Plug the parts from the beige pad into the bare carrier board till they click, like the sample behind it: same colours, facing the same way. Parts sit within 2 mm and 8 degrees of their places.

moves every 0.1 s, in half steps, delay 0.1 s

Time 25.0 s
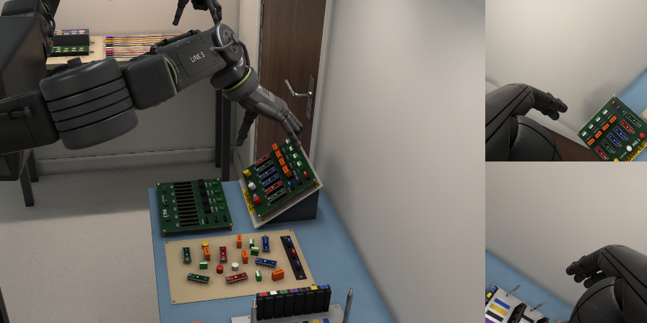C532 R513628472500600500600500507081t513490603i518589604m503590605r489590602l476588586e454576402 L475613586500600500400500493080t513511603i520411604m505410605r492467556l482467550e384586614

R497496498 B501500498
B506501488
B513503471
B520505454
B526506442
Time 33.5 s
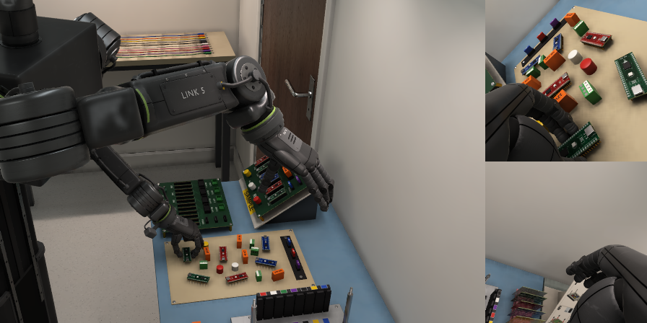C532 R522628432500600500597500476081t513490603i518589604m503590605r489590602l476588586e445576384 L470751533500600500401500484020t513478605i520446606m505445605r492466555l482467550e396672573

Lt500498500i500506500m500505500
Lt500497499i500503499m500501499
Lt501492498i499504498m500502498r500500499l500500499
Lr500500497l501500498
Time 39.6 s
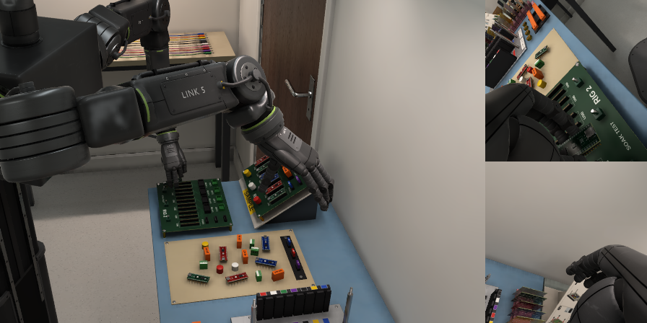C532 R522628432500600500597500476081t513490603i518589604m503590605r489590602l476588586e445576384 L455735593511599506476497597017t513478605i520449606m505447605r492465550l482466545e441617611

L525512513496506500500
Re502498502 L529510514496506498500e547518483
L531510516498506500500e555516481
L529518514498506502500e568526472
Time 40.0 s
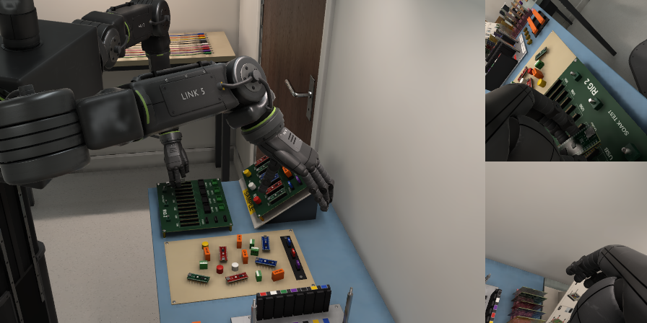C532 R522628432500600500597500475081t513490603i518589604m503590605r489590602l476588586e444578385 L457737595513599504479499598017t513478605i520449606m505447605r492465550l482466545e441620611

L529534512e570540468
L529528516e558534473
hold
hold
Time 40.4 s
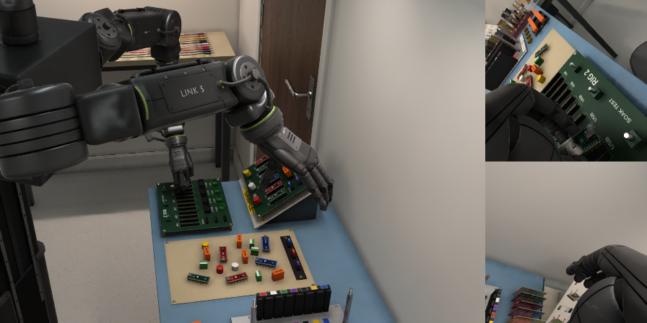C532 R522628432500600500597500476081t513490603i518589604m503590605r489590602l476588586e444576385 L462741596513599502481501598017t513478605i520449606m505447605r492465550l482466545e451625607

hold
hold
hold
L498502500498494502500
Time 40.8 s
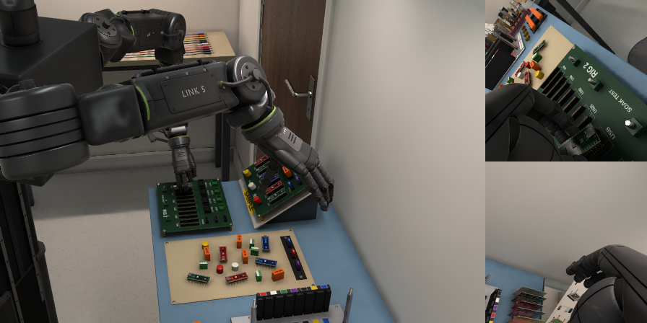C532 R522628432500600500597500476081t513490603i518589604m503590605r489590602l476588586e444576385 L462742597513599503481500598017t513478605i520449606m505447605r492465550l482466545e451625607

L500506500494490504500e513514491
L500508500
L500508500
L498506500500498502500
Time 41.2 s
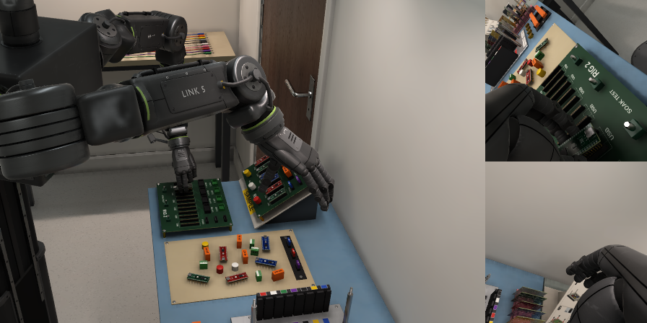C532 R522628432500600500597500476081t513490603i518589604m503590605r489590602l476588586e444576385 L462743597511599500477502597017t513478605i520449606m505447605r492465550l482466545e453628605

L498504500
hold
hold
hold
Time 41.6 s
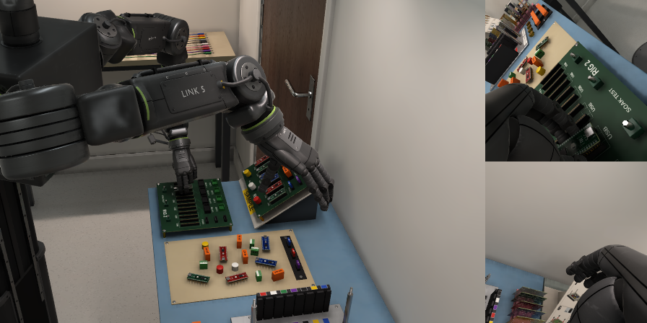C532 R522628432500600500597500476081t513490603i518589604m503590605r489590602l476588586e444576385 L462743597510599501477502597017t512477605i520448606m505447605r492465550l482466545e453628605

Lt501494499i499503499m500502500
Lt500498500i500501500m500501500
Lt500501500i500499500m500499500
Lt500502500i500499500
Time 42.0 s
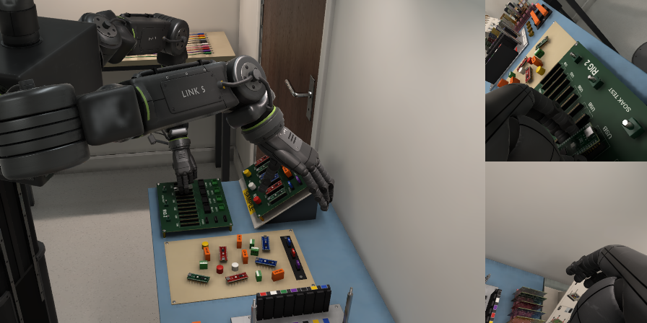C532 R522628432500600500597500476081t513490603i518589604m503590605r489590602l476588586e444576385 L462743597510599501477502597018t512478605i520447606m505447606r492465550l482466545e453628605

Lt500502500i500498500m500498500
Lt500503500i500498500m500497500
Lt500504500i500494500m500495500r500500501l500500501
Lt500502500r500501502l500501503
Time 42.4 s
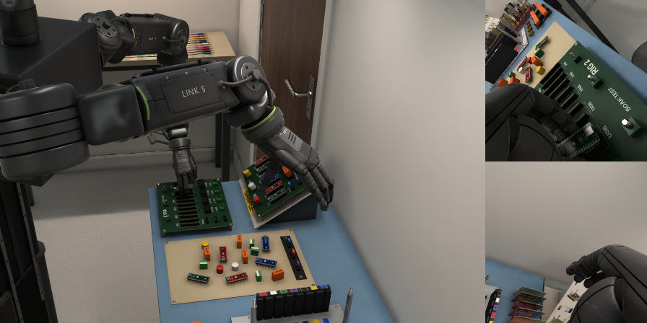C532 R522628432500600500597500476081t513490603i518589604m503590605r489590602l476588586e444576385 L462744597510599501477502597024t512481605i520445606m505443605r492465550l482466545e453628605

Lr500501504
Lt500499500r500501504l500501503
Lr500500503
hold
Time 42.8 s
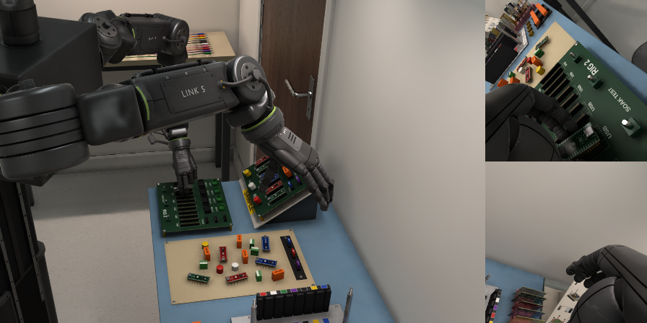C532 R522628432500600500597500476081t513490603i518589604m503590605r489590602l476588586e444576385 L462744597510599501477502597028t512481605i520441606m505441605r492466555l482468549e453628605

Lr500500501l501500501
Lr500500501l501500501
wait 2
L496492498500494498500
L496488498500486498500
L496482498500478496500
L496480498502472496500
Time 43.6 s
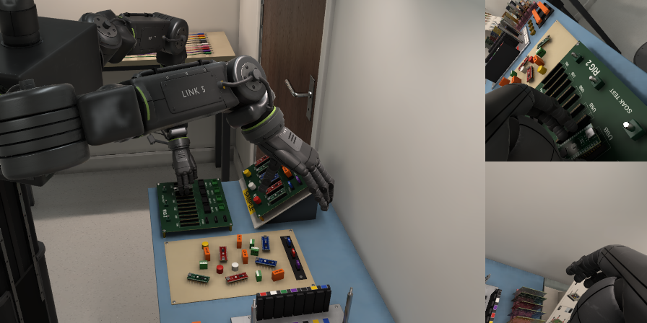C532 R522628432500600500597500476081t513490603i518589604m503590605r489590602l476588586e444576385 L462743597511599501473502596028t512481605i520441606m505441605r492466555l482468550e452627606

L498478500502462496500e463474520
L498476500502452498500e461472520
L500478500500432500500e461474518
L500482500498412502500
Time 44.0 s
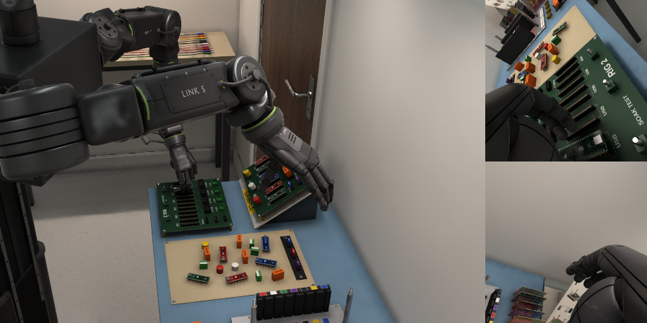C532 R522628432500600500597500476081t513490603i518589604m503590605r489590602l476588586e444576385 L462739597512599505452501588028t512481605i520441606m505441605r492466555l482468550e446622609

L500488500496396506500
L500492500492388508500
L500496502490382507500
L500498504488380507500
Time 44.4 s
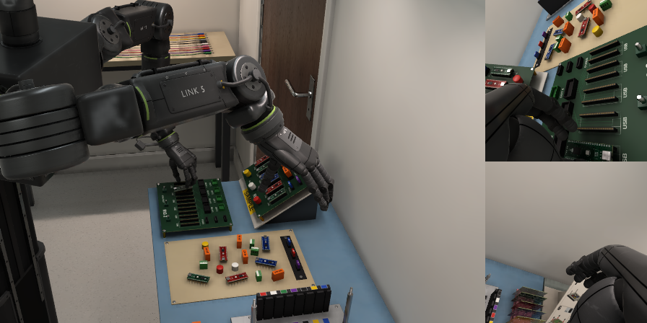C532 R522628432500600500597500476081t513490603i518589604m503590605r489590602l476588586e444576385 L463737597505600506413502549028t512481605i520441606m505441605r492466555l482468550e443621610

L498500504488388505500
L496500504490404503500
L496500502494436502500
hold
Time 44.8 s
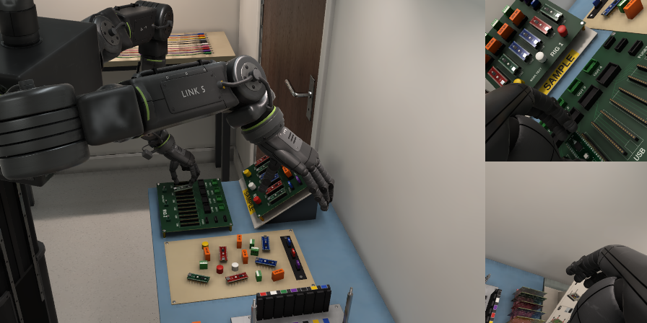C532 R522628432500600500597500476081t513490603i518589604m503590605r489590602l476588586e444576385 L463738597500600501400500491028t512481605i520441606m505441605r492466555l482468550e444622610

L496498500500486500500
L498498500
hold
hold
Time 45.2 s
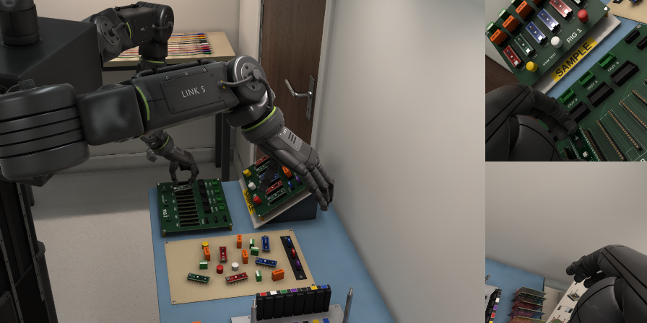C532 R522628432500600500597500476081t513490603i518589604m503590605r489590602l476588586e444576385 L462738598500600500402500481028t512481605i520441606m505441605r492466555l482468550e444622610

L498504498t500493500i500507500m500506500
L498508498
L498512498i500506499
L498514498t501494499i499505499m500503499
L498512498t500499500i500501500m500502500
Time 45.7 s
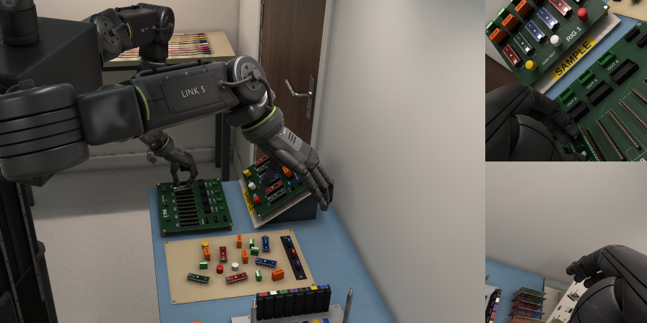C532 R522628432500600500597500476081t513490603i518589604m503590605r489590602l476588586e444576385 L463739598500600500402500481015t512475605i520447606m505446605r492466555l482468550e444624609

L498510500m500501500
L498510498t500501500i500499500
L498510498
L498512498
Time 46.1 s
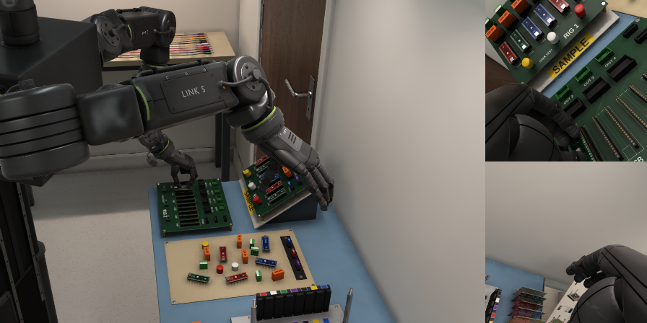C532 R522628432500600500597500476081t513490603i518589604m503590605r489590602l476588586e444576385 L463741598500600500402500481013t513473605i520448606m505448605r492466555l482468550e445625609

L498512500
L498514500
L498518500
hold
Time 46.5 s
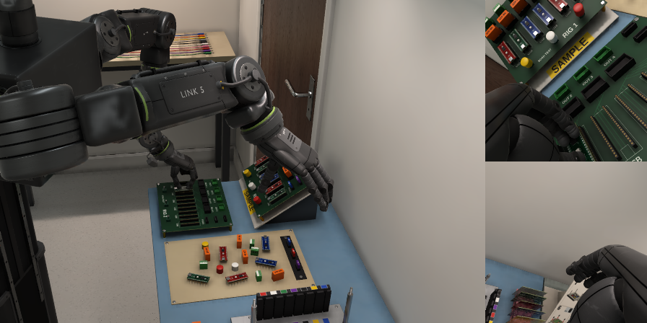C532 R522628432500600500597500476081t513490603i518589604m503590605r489590602l476588586e445576385 L463742598500600501402500481013t513474604i520448605m505448605r492466555l482468550e445626609

L498514500498500500500i501500500
L496508500
L496502500
Li500499500
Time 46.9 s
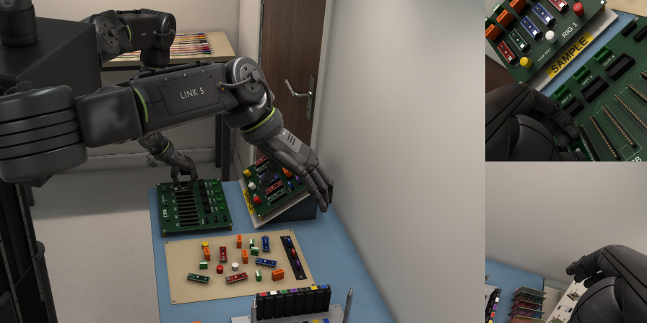C532 R522628432500600500597500476081t513490603i518589604m503590605r489590602l476588586e445576385 L463742598500600500402500481013t513473604i520448605m505448605r492466555l482468550e445626609

hold
Lm500499501
hold
hold
L498502500i500501500m500500501
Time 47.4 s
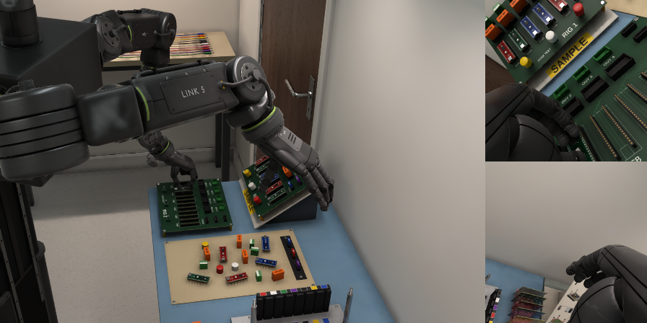C532 R522628432500600500597500476081t513490603i518589604m503590605r489590602l476588586e444576385 L463742598500600500402500481013t513473604i520447605m505448605r492466555l482468550e445626609

hold
L498504500
L498506500m500500501
L498510500
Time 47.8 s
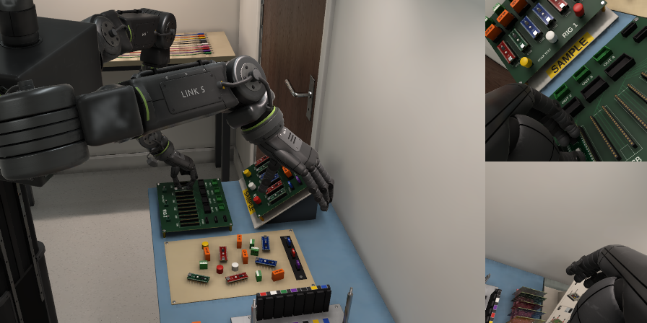C532 R522628432500600500597500476081t513490603i518589604m503590605r489590602l476588586e444576385 L463742598500600500402500481013t513473604i520448605m505448605r492466555l482468550e445626609

L498514500
L496516498
L496518500m500499502
hold
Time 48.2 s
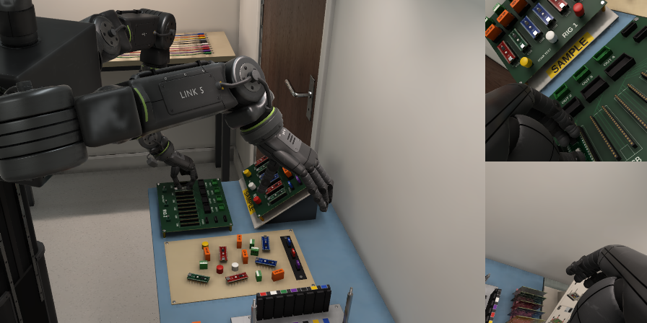C532 R522628431500600500597500476081t513490603i518589604m503590605r489590602l476588586e445576385 L463742598501600500402501481013t512474604i520448605m505448605r492466555l482468550e445626609

L498512500
L498504498i500499500
L498500498m500498501
hold
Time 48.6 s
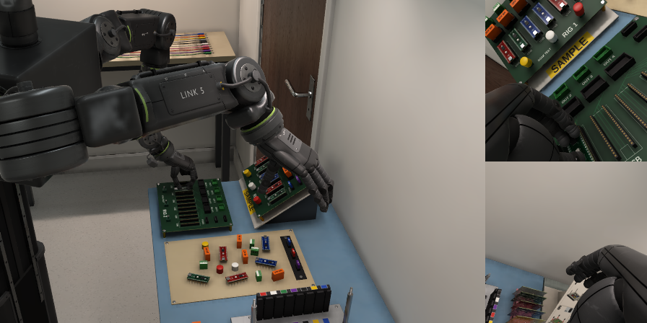C532 R522628432500600500597500476081t513490603i518589604m503590605r489590602l476588586e445576385 L463742598500600500402500481013t512474604i520448605m505448606r492466555l482468550e445626609

hold
hold
hold
L498502498
L498506500
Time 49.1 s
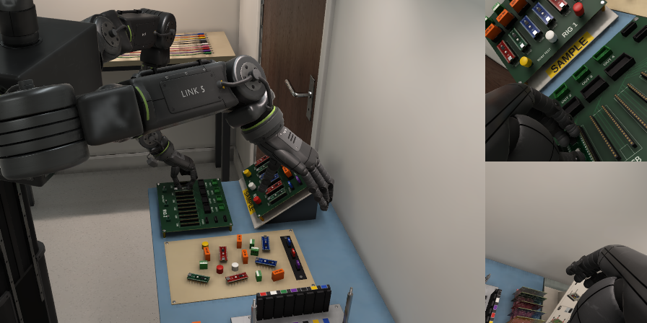C532 R522628432500600500597500476081t513490603i518589604m503590605r489590602l476588586e444576385 L463742598500600500402500481013t512473604i520447605m505448606r492466555l482468550e445626609

L498508500
L496512500
L496516498t501500500
L498518498
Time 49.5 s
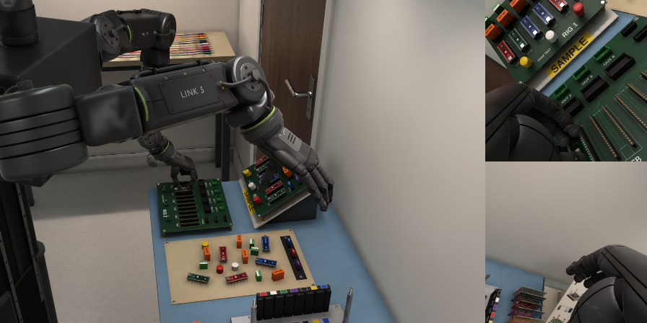C532 R522628432500600500597500476081t513490603i518589604m503590605r489590602l476588586e444576385 L463742598500600500402500481013t512473604i520447605m505448605r492466555l482468550e445626609

L498520500i500501500
L498518500
L498506500m501498501
L498496500
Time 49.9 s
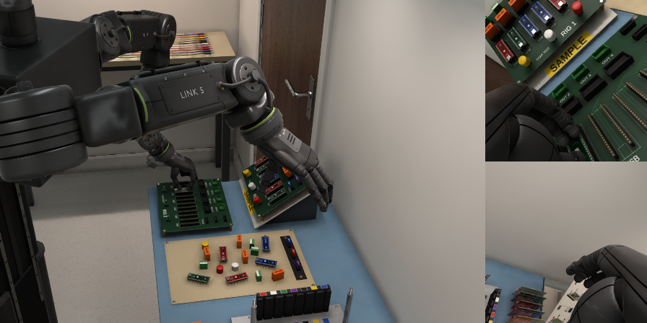C532 R522628432500600500597500476081t513490603i518589604m503590605r489590602l476588586e445576385 L463743598500600500402500481012t512473604i520448605m505448605r492466555l482468550e446627608

L498494500t502501501
hold
Lt500501500
Lt499500500m500501500
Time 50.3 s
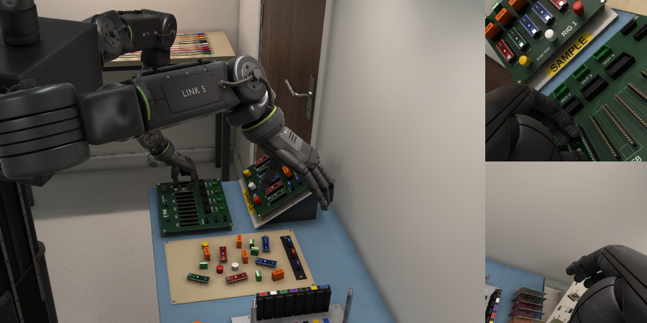C532 R522628432500600500597500476081t513490603i518589604m503590605r489590602l476588586e444576385 L463742598500600500402500481014t514474605i520448605m506446606r492466555l482468550e445626609

hold
hold
L502476492t500505499i500494500m499495499
L511456479t500508499i500491500m499492499
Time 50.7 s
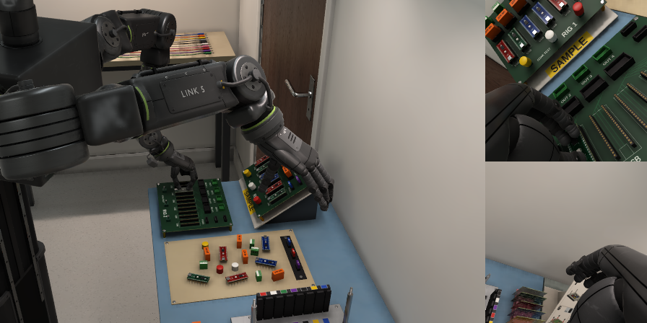C532 R522628432500600500597500476081t513490603i518589604m503590605r489590602l476588586e444576385 L463741597500600500402500481015t513475605i520447605m506447606r492466555l482468550e445626609

L531450448t500507500
L551460417m500496500
L566476391
L577488378500502500500
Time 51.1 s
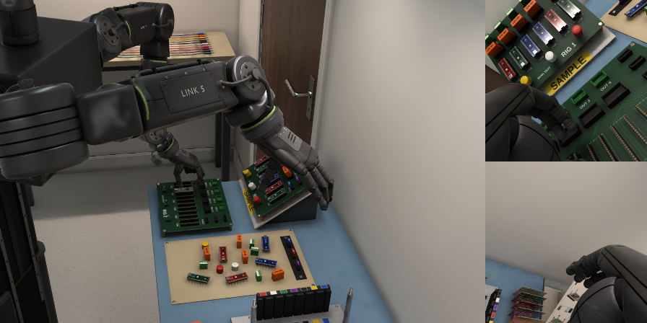C532 R522628432500600500597500476081t513490603i518589604m503590605r489590602l476588586e444576385 L470735587500600500402500481029t513482605i520439605m505440605r492466555l482468550e445622610

L579494372
L579498370
L579498370
L579498370
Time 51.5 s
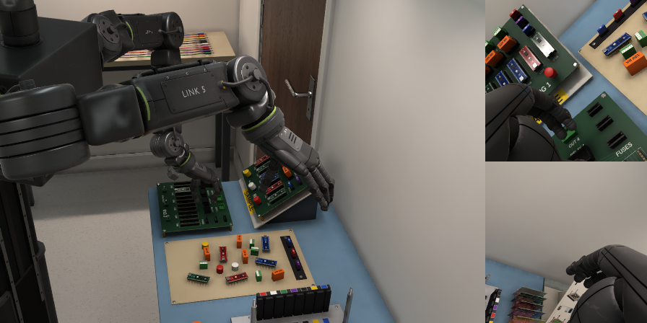C532 R522628432500600500597500476081t513490603i518589604m503590605r489590602l476588586e444576385 L483735567500600500402500482030t513482605i520439605m505440605r492466555l482468550e452629605

L579496370500502500500e569556442
L579496370e574552434
L581496370
L581498370
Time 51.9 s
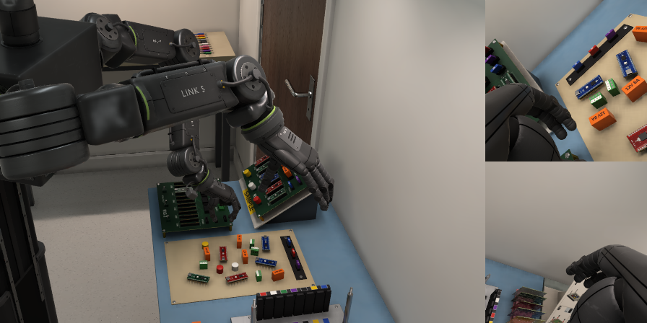C532 R522628432500600500597500476081t513490603i518589604m503590605r489590602l476588586e444576385 L496734546500600500402500482030t513482605i520439605m505440605r492466555l482468550e463638596

L579500370
L579502370500502498500
L573510380e561540401
L564518393
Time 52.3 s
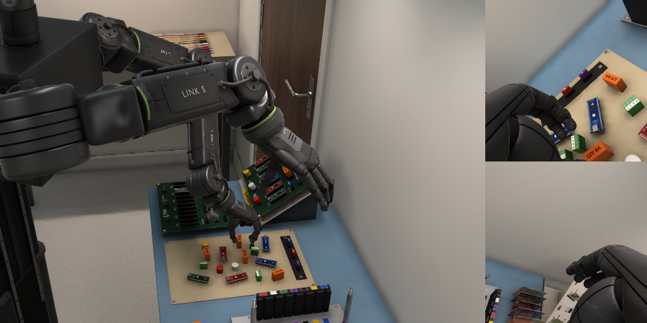C532 R522628432500600500597500476081t513490603i518589604m503590605r489590602l476588586e444576385 L509735526500600500401500483030t513482605i520439605m505440605r492466555l482468550e473646581

L549528419
L533534444
L518526469
hold
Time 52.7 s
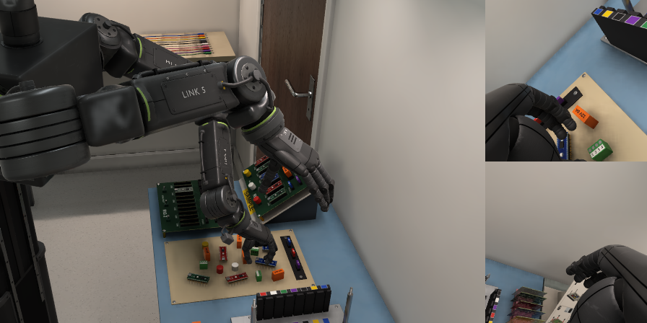C532 R522628432500600500597500476081t513490603i518589604m503590605r489590602l476588586e444576385 L516740515500600500401500483030t513482605i520439605m505440605r492466555l482468550e478651570

hold
hold
hold
hold
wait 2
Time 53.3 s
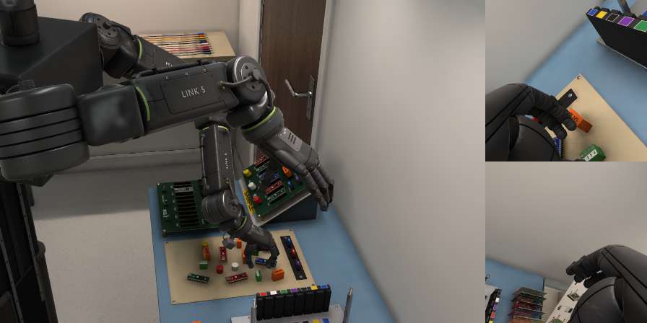C532 R522628432500600500597500476081t513490603i518589604m503590605r489590602l476588586e444576385 L517741514500600500401500483030t513482605i520439605m505440605r492466555l482468550e478652569

L498500502
hold
L498500502
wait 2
L498516502t500493500i500504500m500505500
L498530502
L496538500t500493500i500504500
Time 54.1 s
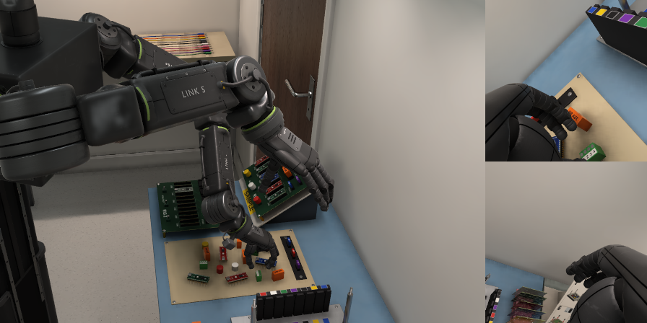C532 R522628432500600500597500476081t513490603i518589604m503590605r489590602l476588586e444576385 L517743515500600500401500483022t513477605i520442605m505443605r492466555l482468550e477653568

L496534498t500494500i500504500m500505500
L496526500t500495500i500504500m500505500
L498516500t500495500i500504500m500505500
Lt500495500i500504500m500505500
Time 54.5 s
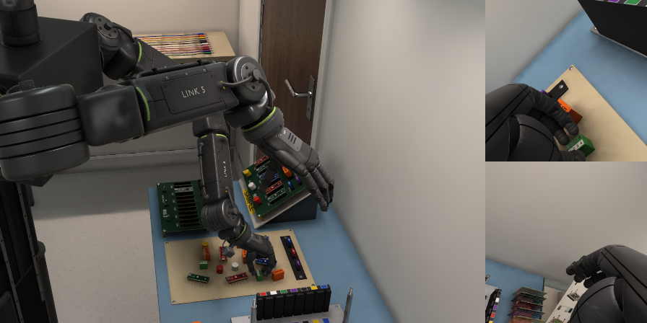C532 R522628432500600500597500476081t513490603i518589604m503590605r489590602l476588586e444576385 L516748514500600500401500483011t513472605i520447605m505448605r492466555l482468550e476655566

Lt500499499i500504500m500501500
Lt500500499i500505500
Lt500494498i499501499m500502499
Lt501491498i499501499m500504499r500500498l500499499
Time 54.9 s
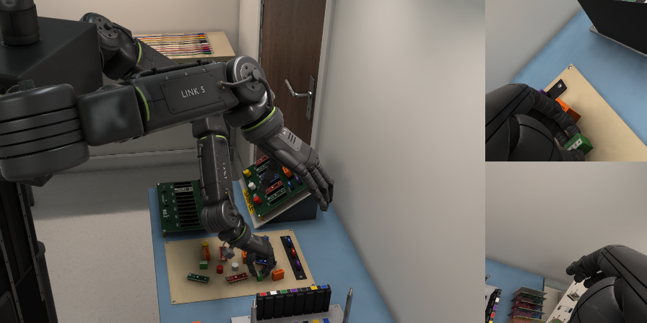C532 R522628432500600500597500476081t513490603i518589604m503590605r489590602l476588586e444576385 L516748514500600500401500483010t513472605i520449606m505449605r492466555l482468550e476656566

Ll500500498
L498488502i500502499r500500497
L500466502m500504498l500500498e509480513
L495440514i500504499r500500498l500500498e510464535
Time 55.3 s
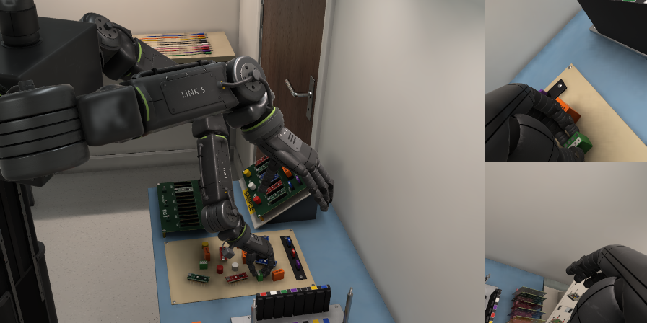C532 R522628432500600500597500476081t513490603i518589604m503590605r489590602l476588586e444576385 L516747514500600500401500483009t513470605i520448605m506449606r492466553l482467548e477655567

L488418533e505448560
L474416567t500493498r500500498l500499498e489440584
L464430600e470436601
L455454626e452438606
